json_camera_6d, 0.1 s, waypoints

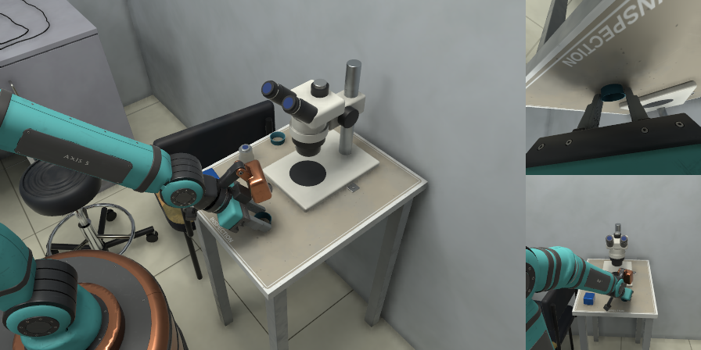R -2 96 974, 69 38 62, -24 -68 69, 41. Camera 777, -5 -70 -71
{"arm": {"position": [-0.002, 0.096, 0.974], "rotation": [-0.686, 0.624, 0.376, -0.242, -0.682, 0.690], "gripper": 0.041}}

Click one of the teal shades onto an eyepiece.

{"arm": {"position": [-0.003, 0.093, 0.971], "rotation": [-0.681, 0.629, 0.374, -0.242, -0.676, 0.696], "gripper": 0.029}}
